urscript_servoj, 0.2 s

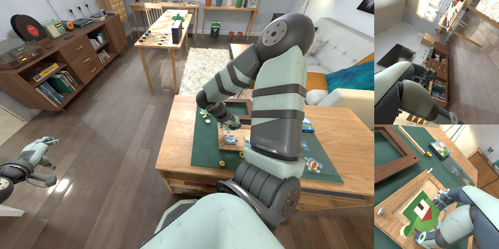R joints 145 30 8 129 70 -17 101, 312 -422 96, 9 -9 -99, -62 -79 2, 51, tips 13 7 104, 20 71 105, 6 71 105, -8 35 48. L joints 135 -10 -40 117 -59 33 -37, 558 262 161, 44 4 -90, -84 38 -39, 81, tips 13 10 103, 18 -89 104, 3 -89 105, -11 -90 102. Torso joints 674. Base. Head -34 52. Camera 116 -42 600, 51 -34 -79, -56 -83 0
servoj([2.5384, 0.5169, 0.1446, 2.2548, 1.2169, -0.2991, 1.7699]) # right
rq_move(92) # right
set_thumb([0.013, 0.007, 0.104]) # right
set_index([0.020, 0.071, 0.105]) # right
set_middle([0.006, 0.071, 0.105]) # right
set_ring([-0.008, 0.035, 0.048]) # right
servoj([2.3562, -0.1668, -0.6928, 2.0491, -1.0336, 0.5829, -0.6510]) # left
rq_move(0) # left
set_thumb([0.013, 0.010, 0.103]) # left
set_index([0.018, -0.089, 0.104]) # left
set_middle([0.003, -0.089, 0.105]) # left
set_ring([-0.011, -0.090, 0.102]) # left
set_torso([0.674])
set_base([0.000, 0.000, 0.0000])
set_head([-0.5885, 0.9110])

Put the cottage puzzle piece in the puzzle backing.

servoj([2.6422, 0.5781, -0.0538, 2.2847, 1.1714, -0.2010, 1.6651]) # right
rq_move(139) # right
set_thumb([0.014, 0.015, 0.104]) # right
set_index([0.020, 0.068, 0.105]) # right
set_middle([0.005, 0.066, 0.104]) # right
set_ring([-0.008, 0.036, 0.047]) # right
servoj([2.3553, -0.1668, -0.6928, 2.0477, -1.0323, 0.5828, -0.6496]) # left
set_base([0.000, 0.000, -0.0001])
